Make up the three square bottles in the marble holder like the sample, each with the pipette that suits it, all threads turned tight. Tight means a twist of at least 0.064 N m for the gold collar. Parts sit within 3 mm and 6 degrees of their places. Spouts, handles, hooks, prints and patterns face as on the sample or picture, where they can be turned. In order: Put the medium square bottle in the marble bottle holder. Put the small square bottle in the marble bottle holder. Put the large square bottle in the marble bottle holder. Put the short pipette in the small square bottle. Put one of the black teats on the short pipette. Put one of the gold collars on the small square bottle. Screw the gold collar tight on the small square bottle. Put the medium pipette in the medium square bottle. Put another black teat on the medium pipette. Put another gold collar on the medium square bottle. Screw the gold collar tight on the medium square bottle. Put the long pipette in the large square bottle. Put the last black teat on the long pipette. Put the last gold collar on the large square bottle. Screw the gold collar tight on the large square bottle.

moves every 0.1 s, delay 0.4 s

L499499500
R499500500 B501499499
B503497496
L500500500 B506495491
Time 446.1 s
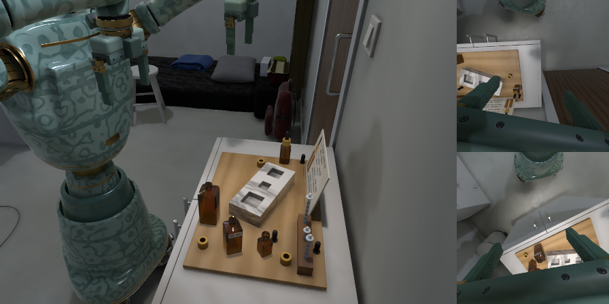C534 R445569417500600500544500590110e396523364 L510563481500600500544500590110e487526547

B509493487
B512490483
B514488479
B517485475
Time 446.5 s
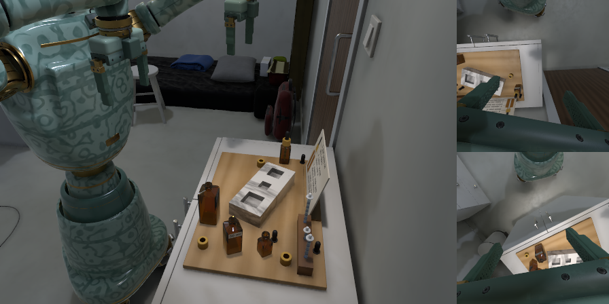C534 R444569415500600500545500589110e395523362 L510562478500600500545500589110e489526544

B519484473
B520482471
B522481468
R499499500 B522480467
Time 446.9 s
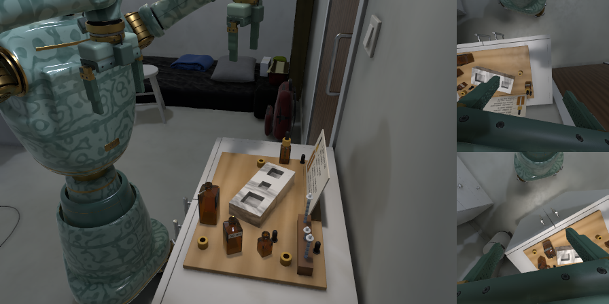C534 R443569403500600500551500586110e390523354 L512563462500600500550500586110e495526529

B523480466
B524479465
B523480466
R500500500 B522480467
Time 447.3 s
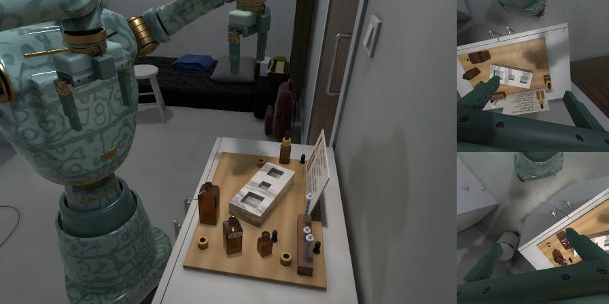C534 R438569383500600500560500580110e381523341 L514563434500600500559500581110e503526506

B522481468
B521482470
B519484473
B516486476
